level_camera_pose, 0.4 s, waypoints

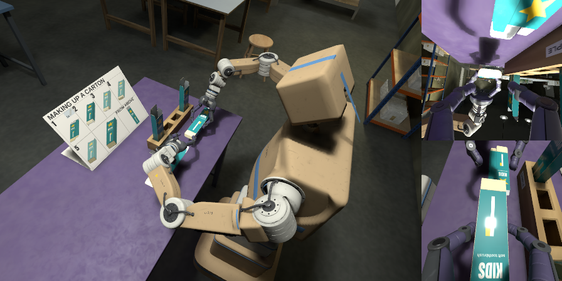R 29 878 836, -34 78 -52, -90 -9 43, 47, tips 0 -32 146, 0 31 146. L -30 852 722, 32 41 85, -95 13 30, 55, tips 0 36 146, 0 -36 147. Base. Camera 961, 8 77 64, 99 -10 0
R507720459466578448410491543047t500500500i500500500 L493713430532541585405513530055t500500500i500500500 B500500500

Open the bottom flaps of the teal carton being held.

R509731471467579449410491543031t500508498i500487497 L496719442525561575403517518055
